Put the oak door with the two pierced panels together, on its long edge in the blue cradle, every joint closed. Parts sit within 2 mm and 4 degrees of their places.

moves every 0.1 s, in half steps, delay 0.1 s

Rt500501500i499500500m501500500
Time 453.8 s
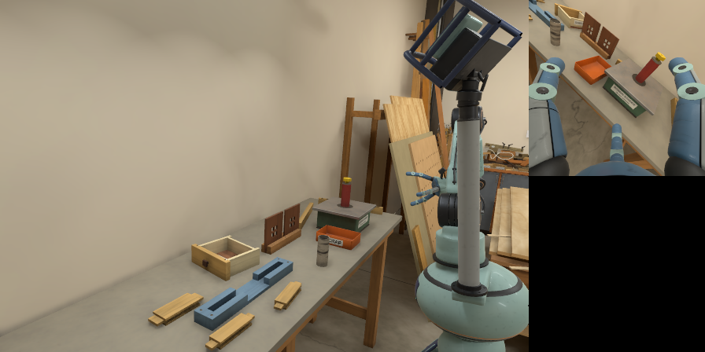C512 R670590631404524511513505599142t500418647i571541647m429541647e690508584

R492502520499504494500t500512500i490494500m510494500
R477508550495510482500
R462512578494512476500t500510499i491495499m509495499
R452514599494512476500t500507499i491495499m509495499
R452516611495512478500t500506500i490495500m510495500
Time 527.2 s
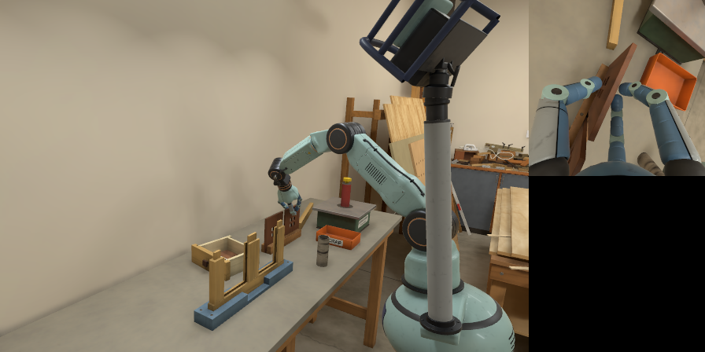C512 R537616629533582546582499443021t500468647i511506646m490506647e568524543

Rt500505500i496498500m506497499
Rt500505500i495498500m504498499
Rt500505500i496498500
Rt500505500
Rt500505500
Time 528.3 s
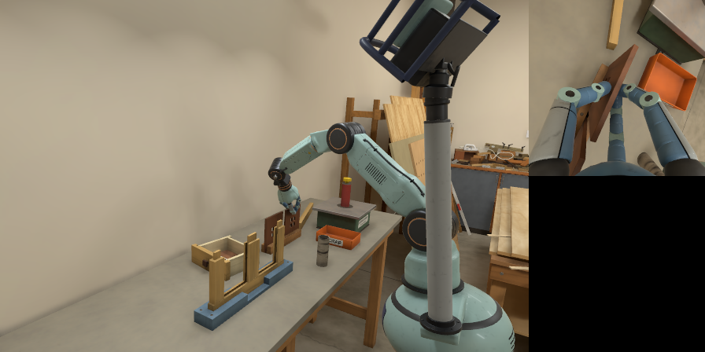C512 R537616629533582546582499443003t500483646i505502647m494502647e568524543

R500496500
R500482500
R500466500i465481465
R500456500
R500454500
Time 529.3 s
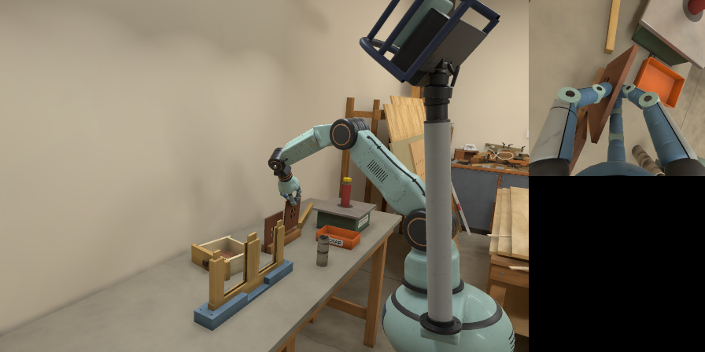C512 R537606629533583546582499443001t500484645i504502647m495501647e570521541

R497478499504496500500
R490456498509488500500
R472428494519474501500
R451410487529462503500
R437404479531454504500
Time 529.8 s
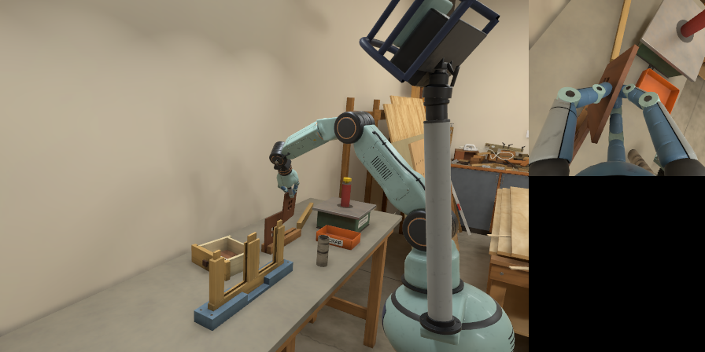C512 R532594629525577559589505455001t500484645i504502647m495501647e573515536

R431406471530450505500
R428408461528448506500
R428412452526446507500
R426418444524444508500
R428424436522444507500
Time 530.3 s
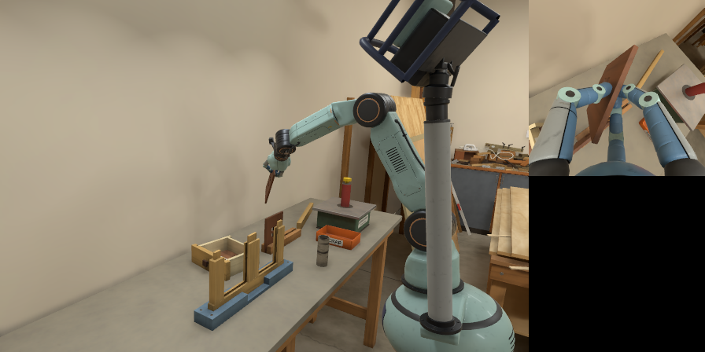C512 R512569619486558580599516505001t500484645i504502647m495501647e582501520

R429430429521444505500
R430436421518442504500
R436444416514442502500
R439448408512440501500
R441454404512440496500
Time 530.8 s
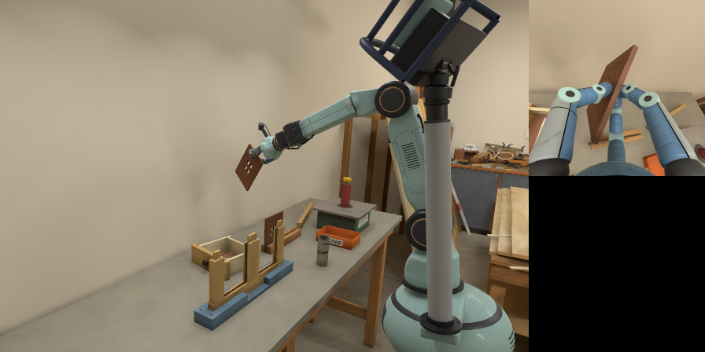C512 R492551598443544569581514557001t500484645i504502647m495501647e594493508

R447462402512442494500
R452470399513442495500
R458476398514442497500
R463480393514442497500
R467486389512440496500
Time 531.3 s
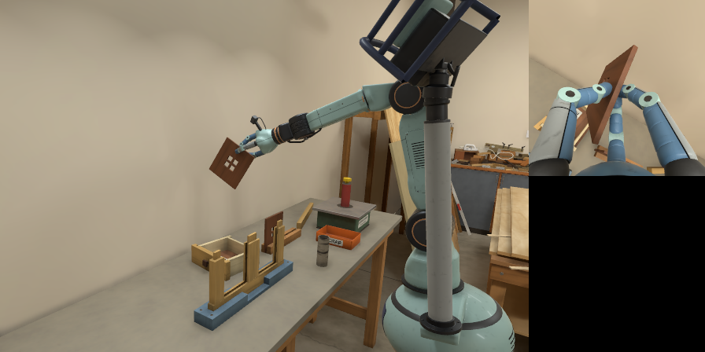C512 R478542568416540536540501592001t500484645i504502647m495501647e601490502

R473494383512438492500
R478500383510438488500
R484506382510440484500
R490514381510440479500
R497520382512438476500
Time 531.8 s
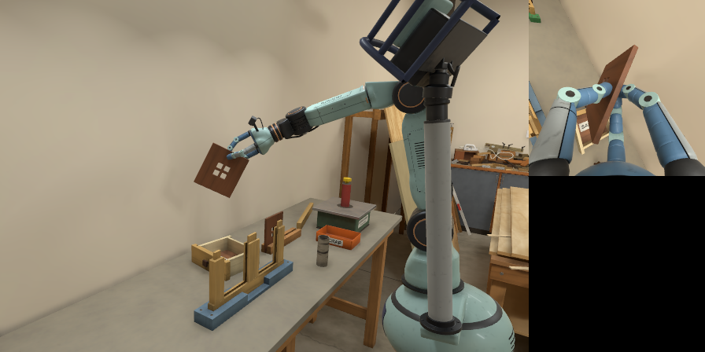C512 R473542534413549491484490598001t500484645i504502647m495501647e602489501

R504528385513438473500
R511536391514440470500
R517540399517442468500
R521548415518446466500
R520554434518452466500
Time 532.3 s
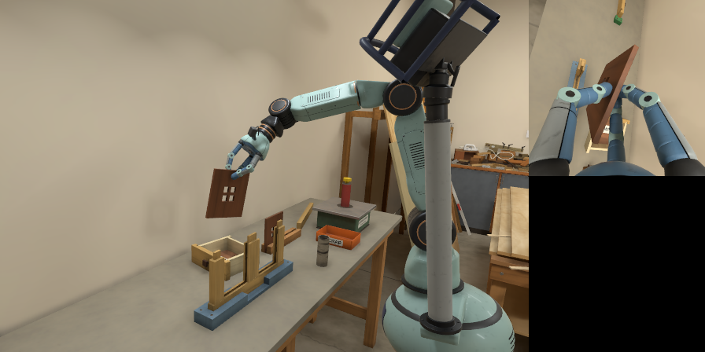C512 R477552503444573460432488572001t500484645i504502647m495501647e595491502

R510550463512470476500
R502542486503488489500
R499524498
R500508500
hold
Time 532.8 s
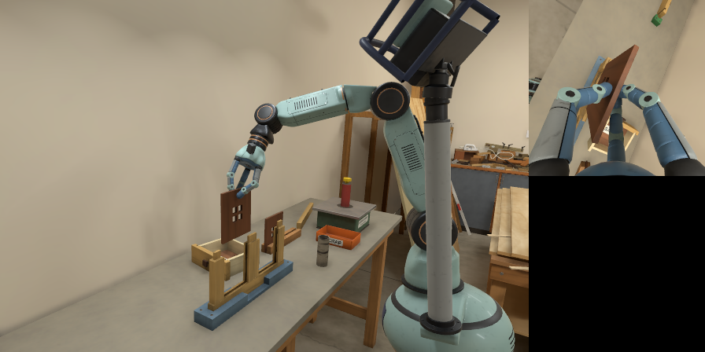C512 R480562496464582457419494558001t500484645i504502647m495501647e586494503

hold
R496520502502500504500
R495538503503502505500
R496542502502502504500
R498536501
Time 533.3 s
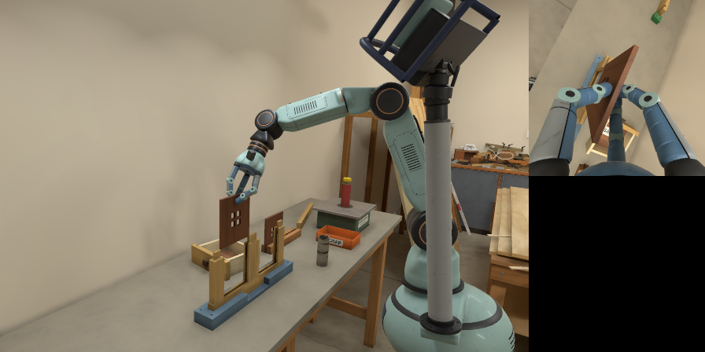C512 R479568496461582458419492558001t500484645i504502647m495501647e586495503

R498520501
R500506500
hold
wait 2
R501502502
R503504501
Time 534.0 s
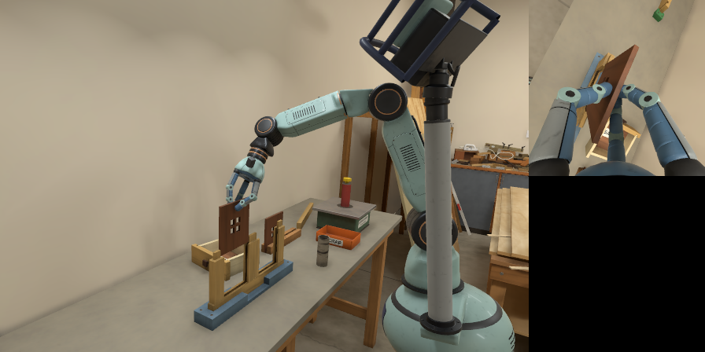C512 R479572497461582458419491558001t500484645i504502647m495501647e585495503

R503506501
R500508500
R500508500
R500508500
R500508500
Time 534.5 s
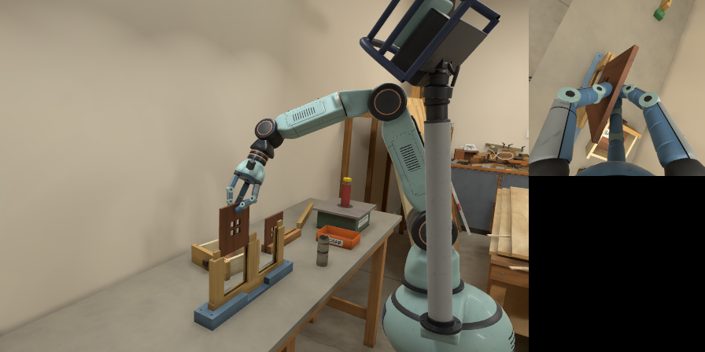C512 R479573497461582458419491559001t500484645i504502647m495501647e585495503

R500506500
R500504500
hold
hold
hold
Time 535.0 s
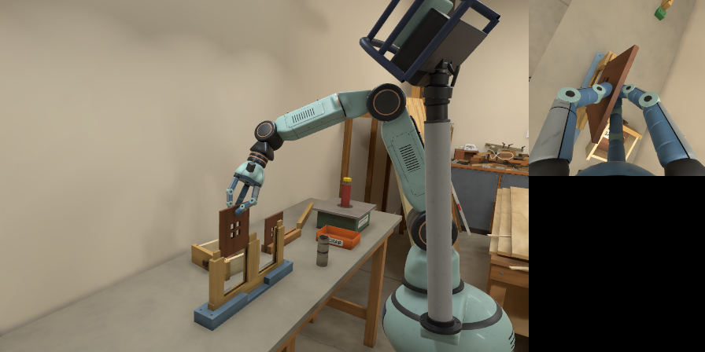C512 R479575497461582458419491558001t500484645i504502647m495501647e584495503

R500526500
R500554500
R498566501
R500568500501500502500
R500568500
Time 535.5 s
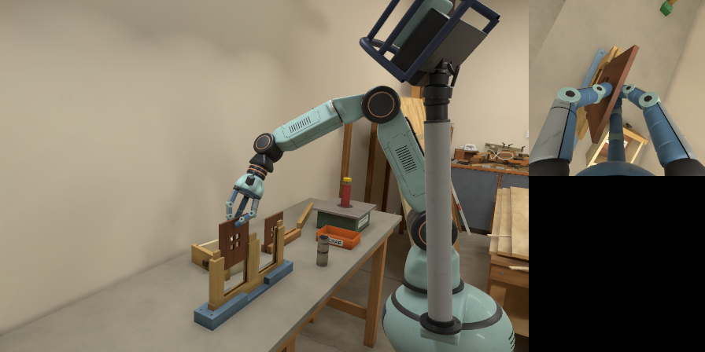C512 R479586497461582458419491558001t500484645i504502647m495501647e581497504

R500568500
R500566500
R500560500
R500548500
R500534500
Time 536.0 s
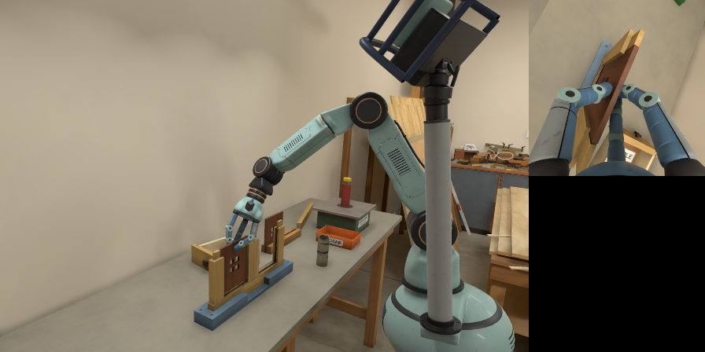C512 R479604497461582458419491558001t500484645i504502647m495501647e573501506

R501516502
hold
R502502499
hold
Rt500509494i478488482m522489482
Rt500487499i506504500m495504500
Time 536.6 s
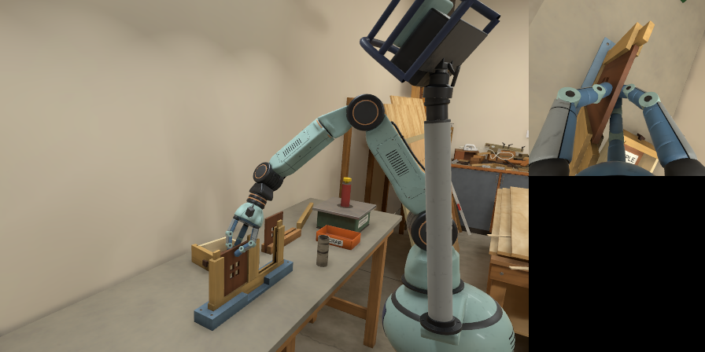C512 R479607497460582459419491559001t500485645i504502647m495501647e572503507

Rt500490497
Rt500489497
Rt500490501
Rt500495503
Rt500498504
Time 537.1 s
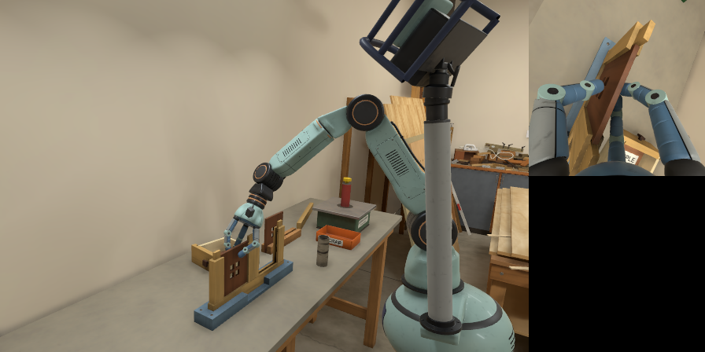C512 R479607497460582459419491558019t500470642i510505647m490505647e571503507

Rm500501500
hold
hold
hold
R495478503
R491452509
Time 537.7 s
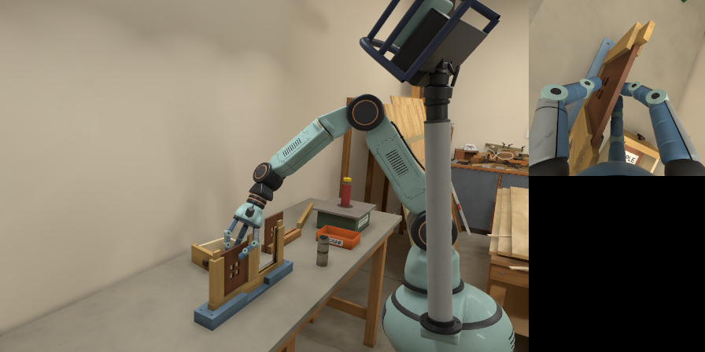C512 R479607497460582459419491558021t500468646i510506647m490506647e571503507

R486432530499498498500
R481428555496498497500
R477456591494498497500
R478494618494498497500
R480516630494496497500
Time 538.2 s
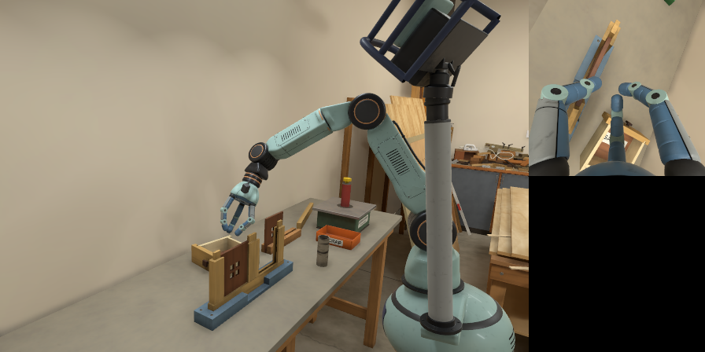C512 R475592508462582456419493558021t500468646i510506647m490506647e573503510

R481522625494496497500
R485520605494498497500
R489518578496498497500
R494510541
R498504513
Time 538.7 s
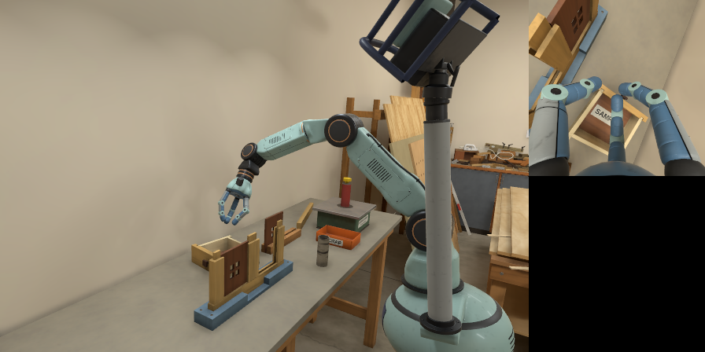C512 R470597538467580450417500555021t500468646i510506647m490506647e562518527

R500500500
hold
hold
B500498500
B500494500
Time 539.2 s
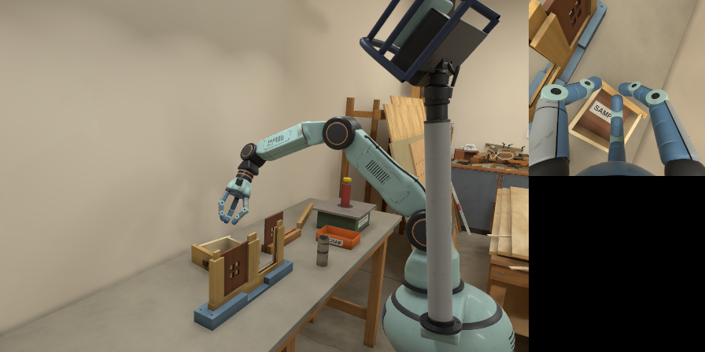C512 R470597540467580451417499555021t500468646i510506647m490506647e561519527

B500490500
B500486499
B500482499
B500478499
B499475499
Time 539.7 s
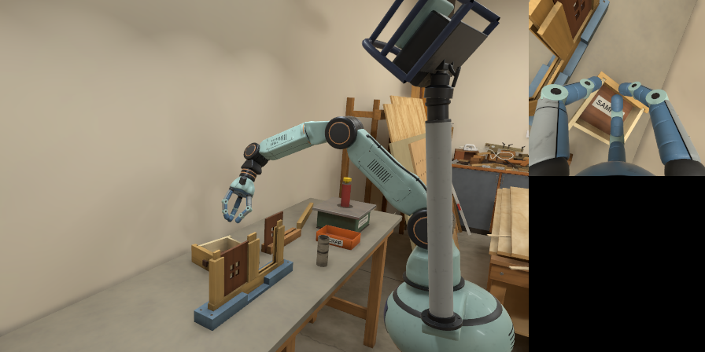C512 R474597545467580451417499555021t500468646i510506647m490506647e565519533

B499472499
B500469499
B500467499
B499465499
B499464498
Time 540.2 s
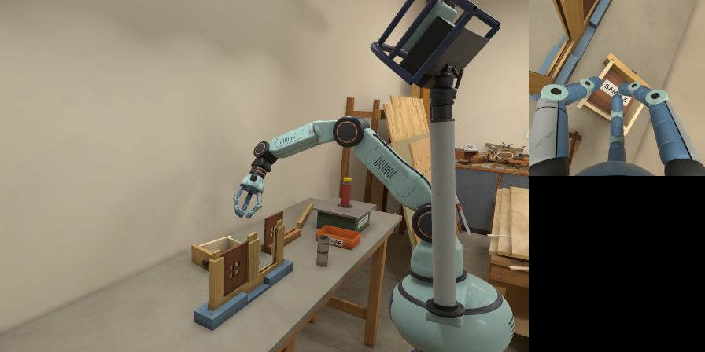C512 R483597559466580451417499556021t500468646i510506647m490506647e574519546

B500463498
B500462498
B499462499
B499462499
B499463499
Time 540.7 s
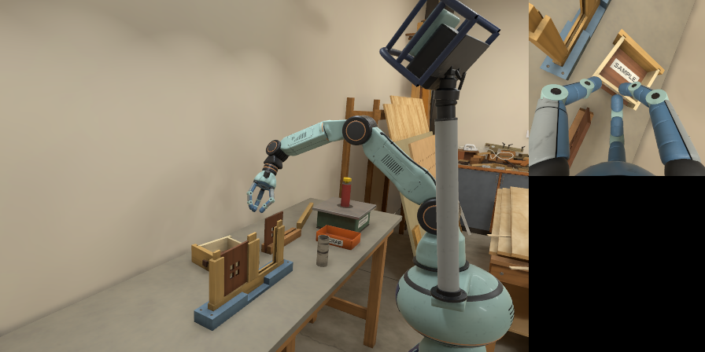C512 R495598577466580451417499556021t500468646i510506647m490506647e586519563

B500465498
B500467498
B500469499
B499471499
B499474499
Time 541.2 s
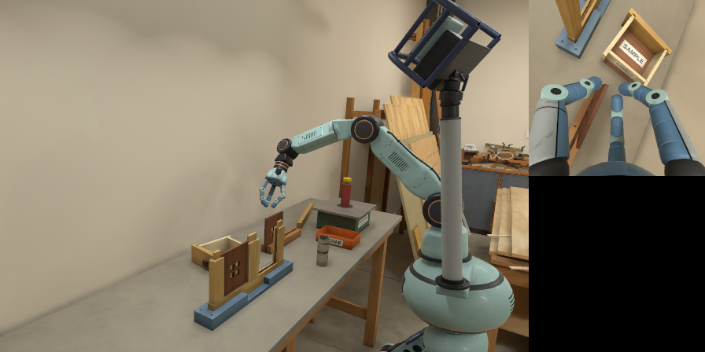C512 R506597593466580451418499557021t500468646i510506647m490506647e597519579

B500478499
B500481499
B500485500
B500489500
B500493500
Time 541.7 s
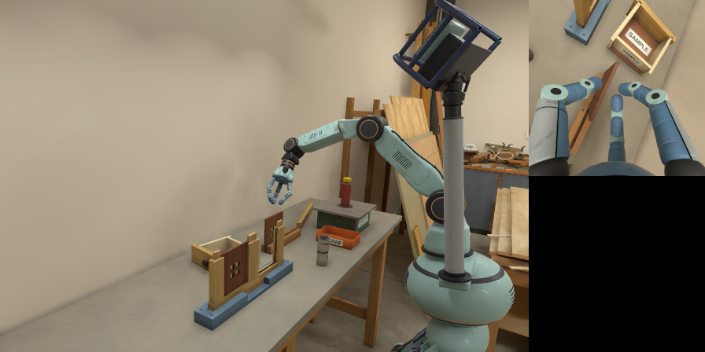C512 R513597603466580451418499557021t500468646i510506647m490506647e604519588

hold
hold
hold
R493530495
R486560494
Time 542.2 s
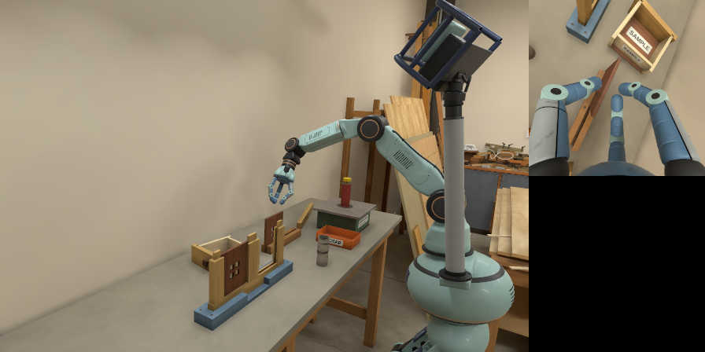C512 R514597604466580451418499557021t500468646i510506647m490506647e605519590

R487572493499502498500
R494566497
R500550500500500500500
R501534502
R500516500
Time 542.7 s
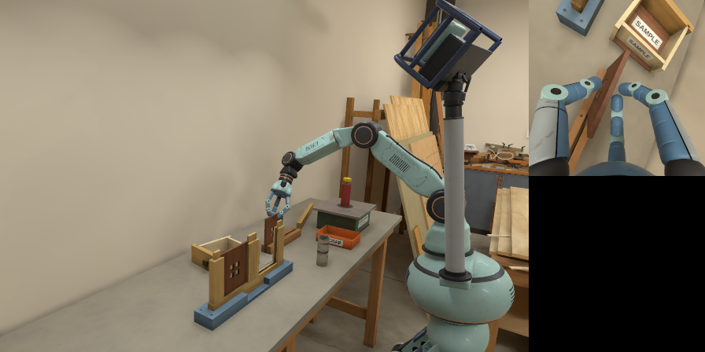C512 R512614603466580451418500557021t500468646i510506647m490506647e600526592

R500504500
hold
hold
R500500500t500504500i495498500m504497500
hold
Rt500504500i495497500m505497500
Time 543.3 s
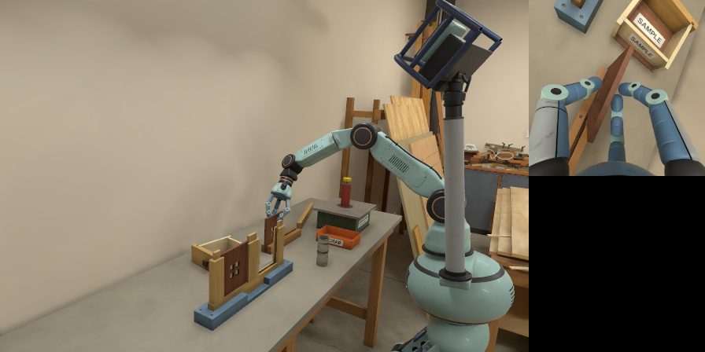C512 R512616603466580451418500557019t500469646i509505647m491506647e599526592

Rt500504501i496497500m504498500
Rt500504500
Rt500505500i497499499
Rt500506500
Rt500505500
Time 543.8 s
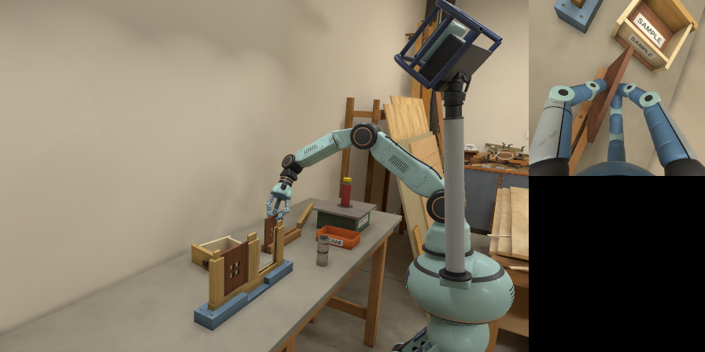C512 R512616603466580451418500557010t500476647i506503648m493503648e599526592

Rt500505500
Rt500505500
Rt500505498i491496495m509496495
Rt500516492i477487483m523487483
Rt500525484i466481468m534481468
